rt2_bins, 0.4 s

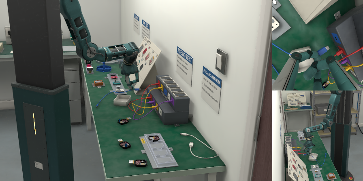R 450 -161 77, 7 -22 -97, -43 -89 17, 7, tips 0 -7 146, -18 -11 98, -6 3 147. Base. Camera -1230 -1051 775, 83 43 -35, 46 -89 1

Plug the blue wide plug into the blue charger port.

0 132 112 107 128 126 134 241 128 128 128 128 128 128 128 128 128 128 128 128
